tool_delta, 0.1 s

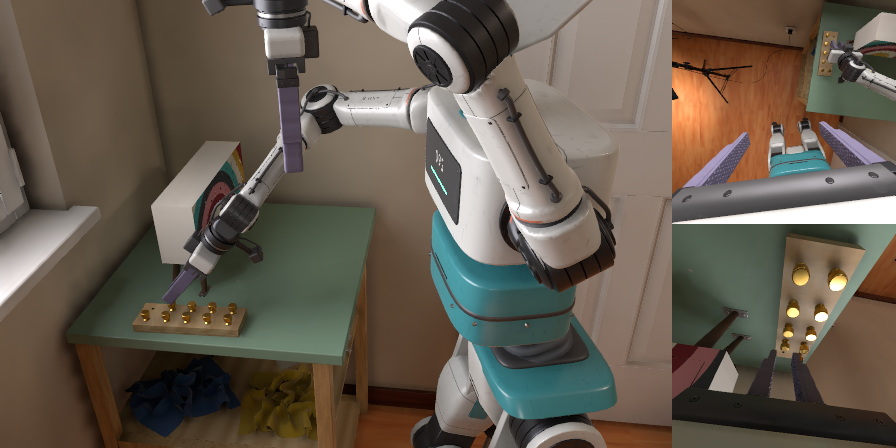R -376 803 1140, -64 76 8, -12 0 -99, 28. L -76 355 860, 0 100 0, -11 0 99, 128. Base. Camera 1630, -2 49 87, 100 4 0

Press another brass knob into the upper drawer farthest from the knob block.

R508500510 L500500500
